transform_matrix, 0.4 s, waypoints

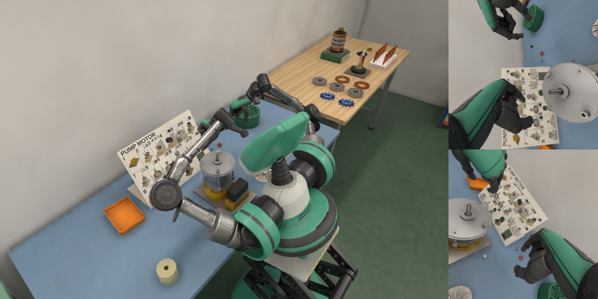R 469 -198 283, 0 0 -100, 87 50 0, 20, tips 15 22 124, 15 71 125, 7 43 74, -10 40 66, -22 39 60. L 468 28 296, 33 41 -85, -64 76 12, 22, tips 15 -21 125, 15 -72 125, 6 -44 75, -10 -41 66, -21 -39 60. Base. Camera -197 633 1056, 51 -55 -66, -75 -66 -3
right matrix: -0.497 0.868 -0.003 0.469 0.868 0.497 -0.003 -0.198 -0.001 -0.004 -1.000 0.283; gripper: 0.020; thumb: 0.015 0.022 0.124; index: 0.015 0.071 0.125; middle: 0.007 0.043 0.074; ring: -0.010 0.040 0.066; little: -0.022 0.039 0.060
left matrix: -0.692 -0.644 0.327 0.468 -0.510 0.756 0.410 0.028 -0.511 0.117 -0.851 0.296; gripper: 0.022; thumb: 0.015 -0.021 0.125; index: 0.015 -0.072 0.125; middle: 0.006 -0.044 0.075; ring: -0.010 -0.041 0.066; little: -0.021 -0.039 0.060
base: 0.000 0.000 0.000

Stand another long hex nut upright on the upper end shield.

right matrix: -0.505 0.863 -0.003 0.470 0.863 0.505 -0.003 -0.198 -0.001 -0.004 -1.000 0.284; index: 0.016 0.071 0.125; middle: 0.006 0.044 0.074; ring: -0.010 0.040 0.065; little: -0.021 0.040 0.059
left matrix: -0.711 -0.459 0.532 0.465 -0.264 0.876 0.403 -0.039 -0.652 0.147 -0.744 0.278; index: 0.015 -0.071 0.125; little: -0.021 -0.039 0.059
